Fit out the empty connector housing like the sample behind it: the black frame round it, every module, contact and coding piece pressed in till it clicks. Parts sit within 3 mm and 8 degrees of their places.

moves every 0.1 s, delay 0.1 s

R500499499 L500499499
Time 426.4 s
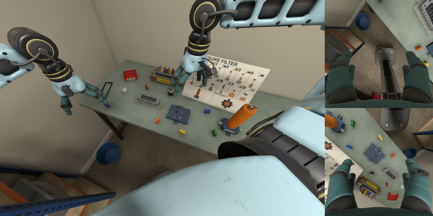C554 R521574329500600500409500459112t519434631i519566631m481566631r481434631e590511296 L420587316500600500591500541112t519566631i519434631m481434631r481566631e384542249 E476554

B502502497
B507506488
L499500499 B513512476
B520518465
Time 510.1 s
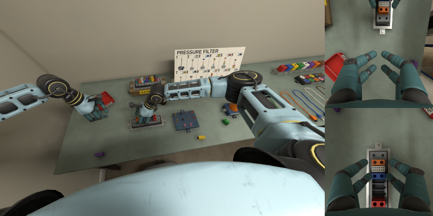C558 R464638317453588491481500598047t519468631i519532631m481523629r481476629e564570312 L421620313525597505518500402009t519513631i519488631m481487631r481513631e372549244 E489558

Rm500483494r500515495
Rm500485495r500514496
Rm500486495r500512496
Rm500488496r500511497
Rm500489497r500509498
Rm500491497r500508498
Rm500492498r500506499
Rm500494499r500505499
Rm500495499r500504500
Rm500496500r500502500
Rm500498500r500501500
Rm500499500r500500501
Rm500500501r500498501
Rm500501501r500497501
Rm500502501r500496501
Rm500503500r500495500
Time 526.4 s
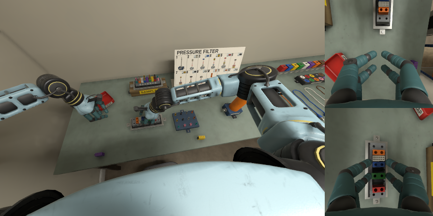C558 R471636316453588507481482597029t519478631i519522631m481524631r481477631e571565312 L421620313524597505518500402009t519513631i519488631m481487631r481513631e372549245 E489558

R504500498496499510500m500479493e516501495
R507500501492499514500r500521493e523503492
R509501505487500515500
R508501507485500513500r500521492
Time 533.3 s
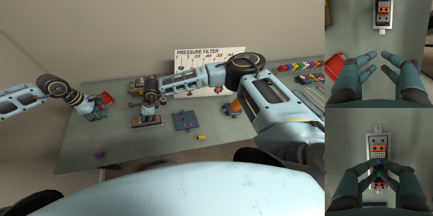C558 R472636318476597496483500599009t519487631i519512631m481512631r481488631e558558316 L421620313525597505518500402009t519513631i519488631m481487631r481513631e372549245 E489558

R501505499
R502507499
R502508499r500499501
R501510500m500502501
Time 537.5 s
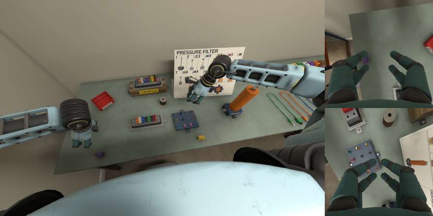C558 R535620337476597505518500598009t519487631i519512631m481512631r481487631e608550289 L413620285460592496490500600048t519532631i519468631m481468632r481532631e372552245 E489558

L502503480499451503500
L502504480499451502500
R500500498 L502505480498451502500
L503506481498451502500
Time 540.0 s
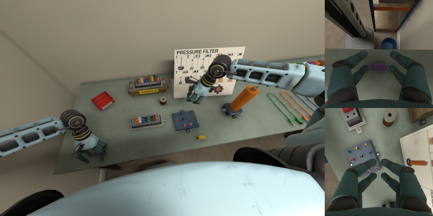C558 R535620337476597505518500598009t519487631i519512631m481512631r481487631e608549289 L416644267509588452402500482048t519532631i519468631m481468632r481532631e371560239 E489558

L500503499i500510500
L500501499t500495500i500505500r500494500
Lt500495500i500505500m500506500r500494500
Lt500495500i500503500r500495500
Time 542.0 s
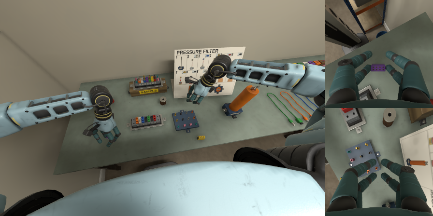C558 R535620337476597505518500598009t519487631i519512631m481512631r481487631e608549289 L436626287479588457410500544028t519522631i519478631m481476631r481524632e386559269 E489558

L553499545501543500500m500509498e567488556
L552500546501544500500r500491498e570489547
L552500547501544499500r500490498e568489537
L551500547501543499500m500510498r500490497
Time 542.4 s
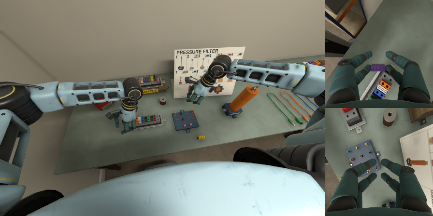C558 R535620337476597505518500598009t519487631i519512631m481512631r481487631e608549289 L452626303461587471441500581028t519522631i519478631m481476631r481524632e408556286 E489558

L547500542501539499500
L540502536501534499500m500511497r500489497
L528508525501524499500
L516513515501515499500m500512497r500489497
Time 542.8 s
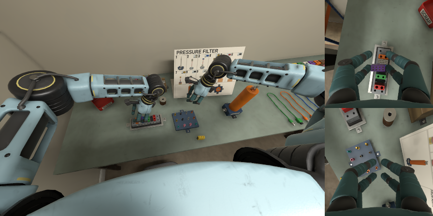C558 R535620337476597505518500598009t519487631i519512631m481512631r481487631e608549289 L465627314453587486473501596028t519522631i519478631m481475632r481524631e422555291 E489558

L506512507
L501508502m500513497r500488497
hold
L500501499501500500500r500488496
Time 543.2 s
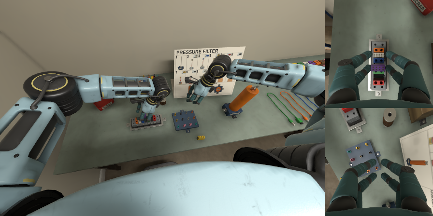C558 R535620337476597505518500598009t519487631i519512631m481512631r481487631e608549289 L468630317453588491482501598028t519522631i519478631m481476632r481524632e428557292 E489558

Lm500514496r500487496
hold
Lm500515496
L498502498504500498500r500486496
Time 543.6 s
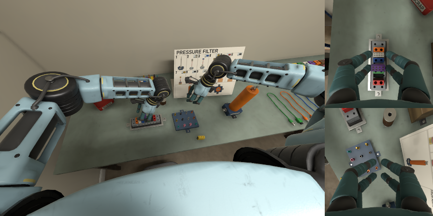C558 R535620337475597505518500598009t519487631i519512631m481512631r481487631e608549289 L468630318452588491482500598028t519522631i519478631m481476632r481524631e428557292 E489558

L498507497509501496500
L497511495514501494500m500516495
L497513493516500493500
L498511493513500494500r500485496
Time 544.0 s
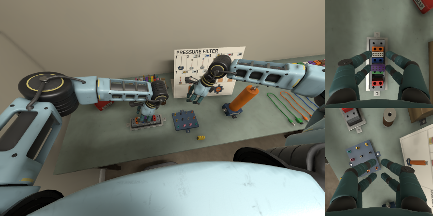C558 R535620337475597505518500598009t519487631i519512631m481512631r481487631e608549289 L468633317456590501483491598028t519522631i519478631m481476632r481524631e425556292 E489558

L499508495508500496500m500517495
L499505497r500485495
L499503498r500484495
L498502497m500517494
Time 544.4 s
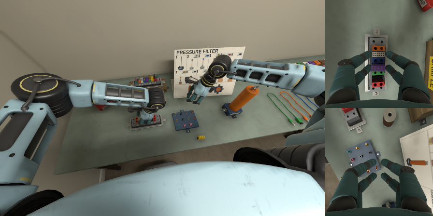C558 R535620337475597505518500598009t519487631i519512631m481512631r481487631e608549289 L468636316460591509482482597028t519522631i519478631m481476632r481524631e421557291 E489558

L497501496m500518494
L498501496499500501500r500483495
L500501498497500504500
L502501501493500506500m500518494r500482494
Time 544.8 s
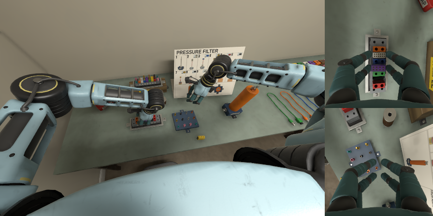C558 R535620337475597505518500598009t519487631i519512631m481512631r481487631e608549289 L467636316459591509482483597028t519522631i519478631m481477631r481524632e421557291 E489558

L503501504489500507500m500518494
L503501505486500505500m500518494
L502501505487500503500m500519494r500481494
L501501503490500501500
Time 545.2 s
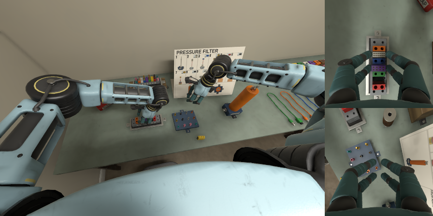C558 R535620337475597505518500598009t519487631i519512631m481512631r481487631e608549289 L468637317453588496483495598028t519522631i519478631m481477631r481524632e428559292 E489558

Lr500480493
L499500500
Lm500519493r500479493
hold
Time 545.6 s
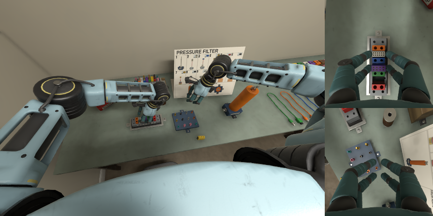C558 R535620337475597505518500598009t519487631i519512631m481512631r481487631e608549289 L468637318453588492483500599028t519522631i519478631m481477631r481524631e429560292 E489558

Lm500520493
Lr500478492
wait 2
L498500499
Lm500521493r500477492
hold
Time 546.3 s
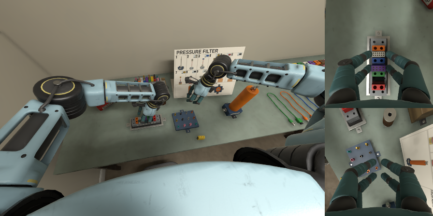C558 R535620337475597505518500598009t519487631i519512631m481512631r481487631e608549289 L468637318453588492483500599028t519522631i519478631m481477631r481524631e429560292 E489558

hold
L499502500r500476491
L499504499m500522492
L498506499
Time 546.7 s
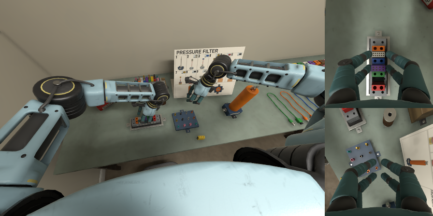C558 R535620337475597505518500598009t519487631i519512631m481512631r481487631e608549289 L468637318453588492483500599028t519522631i519478631m481476631r481523631e429560292 E489558

L498507499r500476491
L498507499
L498506499m500523492r500476491
L499503499m500524491
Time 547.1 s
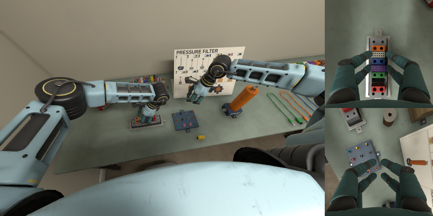C558 R535620337475597505518500598009t519487631i519512631m481512631r481487631e608549289 L468639318453588492483500599028t519522631i519478631m481476631r481523631e429561292 E489558

L499501499r500476491
hold
Lr500475491
Lm500525491
hold
Lm500526490
L499501499r500475491
Lt500510500i500490500m500516493r500485494
Lm500514493r500487494
Lm500513494r500488495
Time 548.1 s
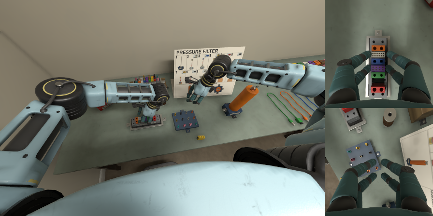C558 R535620337475597505518500598009t519487631i519512631m481512631r481487631e608549289 L468639318453588492483500599041t519529631i519472631m481475631r481523630e429561292 E489558

Lm500512495r500490496
Lm500511496r500492497
Lm500510497r500494498
Lm500509497r500495498
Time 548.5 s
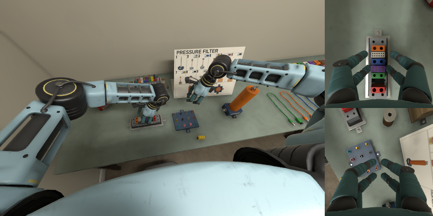C558 R535620337475597505518500598009t519487631i519512631m481512631r481487631e608549289 L468639318453588492483500599047t519532631i519468631m481475629r481523630e429561292 E489558

Lm500507498r500496499
Lm500506499r500498499
Lm500504499r500499500
Lm500503500r500500501
Lm500502500r500501501
Lm500501501r500502501
Lm500499501r500503501
Lm500498501r500505501
Lm500498500r500505500
Lm500497500r500504500
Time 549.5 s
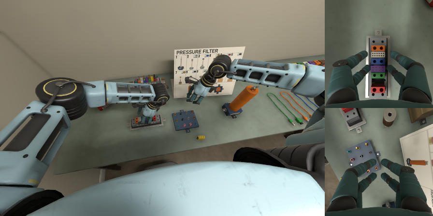C558 R535620337475597505518500598009t519487631i519512631m481512631r481487631e608549289 L468639318453588492483500599047t519532631i519468631m481473631r481528631e429561292 E489558

Lm500496500
Lm500496500
L499499498r500501500
L499494498
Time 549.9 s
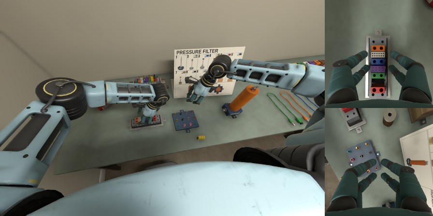C558 R535620337475597505518500598009t519487631i519512631m481512631r481487631e608549289 L468639318453588492483500599047t519532631i519468631m481469631r481531631e429561292 E489558

L499490498500500499500
L498488498501500493500
L497489497503500485500
L497492497504500481500
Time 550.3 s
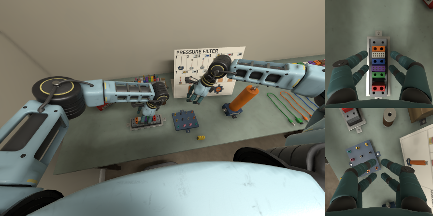C558 R535620337475597505518500598009t519487631i519512631m481512631r481487631e608549289 L467636317456590492483500599047t519532631i519468631m481468631r481532631e425559291 E489558

L497496497503500481500
L498498498502500486500
hold
hold
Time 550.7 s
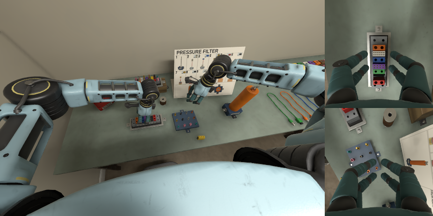C558 R535620337475597505518500598009t519487631i519512631m481512631r481487631e608549289 L467635317474596496483500599047t519532631i519468631m481468631r481532631e415558289 E489558

Lt500495500i500505500m500504500r500495500
L499500498t500488500i500512500m500511500r500488500
Lt500488500i500512500m500511500r500488500
Lt500488500i500512500m500511500r500488500
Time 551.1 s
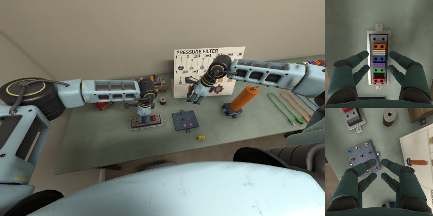C558 R535620337475597505518500598009t519487631i519512631m481512631r481487631e608549289 L467635317475597496483500599034t519524631i519475631m481474631r481525631e414558289 E489558

L499500499i500511500m500511500r500489500
Lt500495500i500505500m500504500r500495500
Lt500496500i500505500m500504500r500495500
Li500504499m500503500r500496499
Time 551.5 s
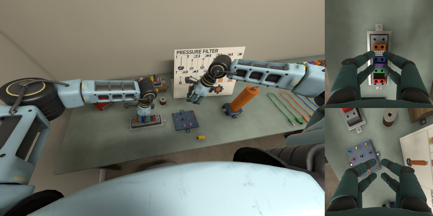C558 R535620337475597505518500598009t519487631i519512631m481512631r481487631e608549289 L467635317475597496483500599014t519515631i519485631m481484631r481515631e415558289 E489558

Lt500490496i500517493m500516494r500484493
Lt500498499i500504499m500503499r500496499
Lt500501501i500497501m500499501r500503501
L499501499
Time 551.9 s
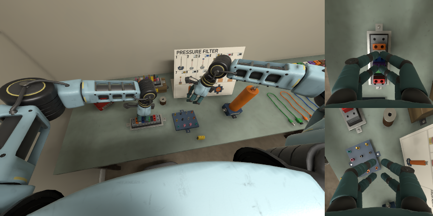C558 R535620337475597505518500598009t519487631i519512631m481512631r481487631e608549289 L467635317475597496483500599000t519509629i519495628m481492628r481506628e415558289 E489558

L499503499
L499504499m500499501r500502501
L499504499
L498504499
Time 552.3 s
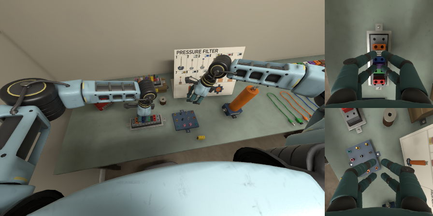C558 R535620337475597505518500598009t519487631i519512631m481512631r481487631e608549289 L467636317475597496483500599008t519512631i519488631m481488631r481512630e415559289 E489558

L497505499
L496507499500500500500r500501501
L496509499
L496510499r500502502
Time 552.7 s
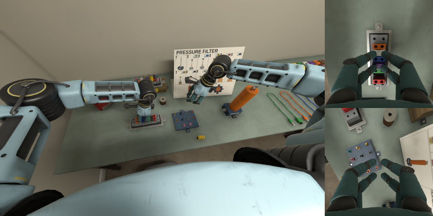C558 R535620337475597505518500598009t519487631i519512631m481512631r481487631e607549289 L467636318476597496483500599009t519512631i519488631m481487631r481511630e414559289 E489558

L496512499
L496513499r500503502
L496514499
L496514499r500504503
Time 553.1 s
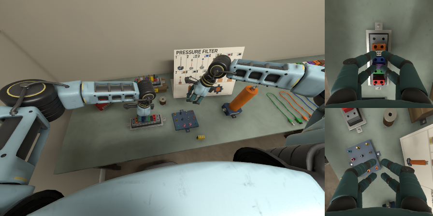C558 R535620338475597505518500598009t519487631i519512631m481512631r481487631e607549290 L467637318477597497483499599009t519512631i519488631m481487631r481511630e413559289 E489558

Lm500501501
Lr500504503
Lm500500502
hold
Lr500505503
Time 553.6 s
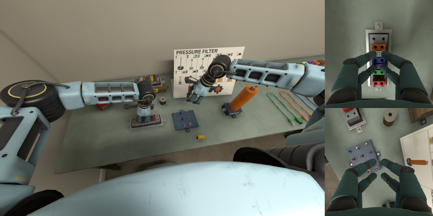C558 R535620338475597505518500598009t519487631i519512631m481512631r481487631e607549290 L467638318477597497483499599009t519512631i519488631m481488631r481511631e414560290 E489558

L497509499
L499505499
L499502498
L500498499r500506503
R500499499500504500500t500490500i500510500m500511500r500490500 L499490498m500499502
R501499496500511500500t500481500i500520500m500520500r500481500 L498478498
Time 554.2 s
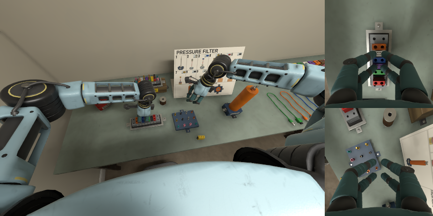C558 R535620337475597505518500598010t519487631i519513631m481512631r481487631e608549289 L467637317476597496483500599009t519512631i519488631m481488632r481512632e414559289 E489558

R502499493500522501500i500518500 L492464493m500499500r500502500
R504499489501533502500 L481454485m500500499r500498498
R505499488501542502500 L467455476r500496498
R506499487502546502500 L453467467m500500499
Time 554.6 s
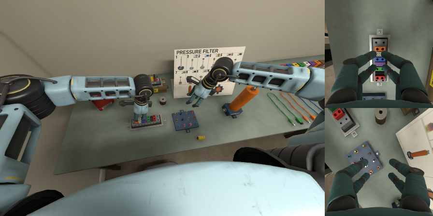C558 R536620335477596513548500588047t519469631i519531631m481531631r481469631e610550285 L463625314476597497483499599009t519512631i519488631m481487632r481514632e407553286 E489558

R506499486502548502500 L446481463r500498499
R507499486502549502500 L447491464
R508499486502549501500 L455496469
R509499485502549501500 L465499475
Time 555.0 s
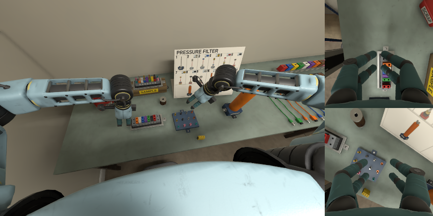C558 R539619332483596524582500557047t519468631i519532631m481532631r481468631e613551282 L448620305476597497483499599009t519512631i519488631m481487631r481513631e395550278 E489558

R509499484503549501500e498499504 L476500483
R509499483503549500500 L486500490
R509499483503549500500 L494500495
R509500482503549499500
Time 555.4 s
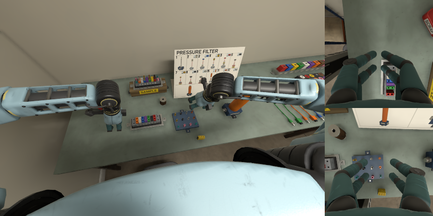C558 R542619327498595532600500506048t519468631i519532631m481532631r481468631e613551282 L441620299476597496483499599009t519512631i519488631m481487631r481512631e387549271 E489558

R508500481503550499500
R508499480503550498500
R507499479503549498500e484500523
R507499479503549498500e484499522
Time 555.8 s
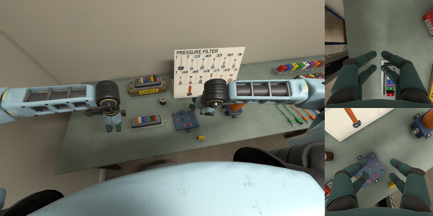C558 R545620321516594531588500453048t519468631i519532631m481532631r481468631e610552286 L441620299476597496483500599009t519512631i519488631m481487631r481512631e386549271 E489558

R507499479502549497500
R506500479501549497500
R506500478501549497500
R505501478501549497500
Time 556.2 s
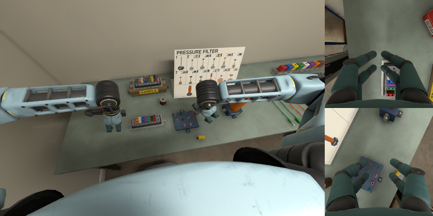C558 R548619314533593517546500411048t519468631i519532631m481532631r481468631e604552294 L441620299475597496483500599009t519512631i519488631m481487631r481512631e386549271 E489558

R504501478501549497500
R504501477500549497500
R503502478500549497500
R502503478499549497500e499502501
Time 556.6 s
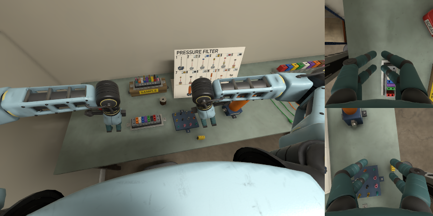C558 R550620307540592500500500400048t519468631i519532631m481532631r481468631e602554296 L441620299476597496483500599009t519512631i519488631m481487631r481512631e386549270 E489558

R502504479499549497500
R501505479499549497500
R501507479498549497500
R501509479498549497500
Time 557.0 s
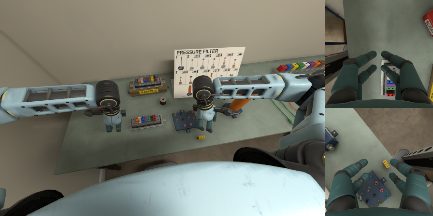C558 R550622299535590475442500419048t519468631i519532631m481532631r481468631e604555294 L441620299476597496483500599009t519512631i519488631m481487631r481512631e386549270 E489558

R501511480498549498500
R500514481498549498500
R500519482498546499500
R500524484498541499500
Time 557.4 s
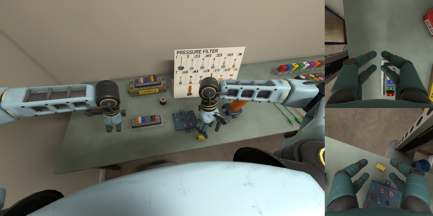C558 R550626293518589458408500460048t519468631i519532631m481532631r481468631e609557288 L441620299476597496483500599009t519512631i519488631m481487631r481512631e386549270 E489558

R500526487498533499500
R500526492499522500500
R500522495499513500500
hold
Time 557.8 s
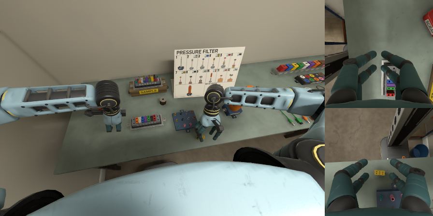C558 R550634290505588452401500489048t519468631i519532631m481532631r481468631e611559284 L441620299476597496483500599009t519512631i519488631m481487631r481512631e386549271 E489558

hold
hold
hold
R500500499
R500501499
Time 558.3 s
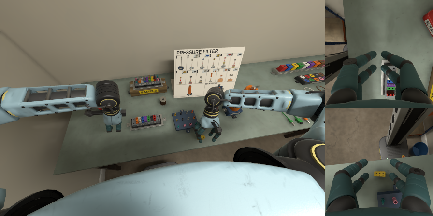C558 R550636290504588452400500491048t519468631i519532631m481532631r481468631e611559284 L441620299476597496483500599009t519512631i519488631m481487631r481512631e386549271 E489558

R499505500501502500500
R498510500501503500500
R497515500500504500500
R497518499
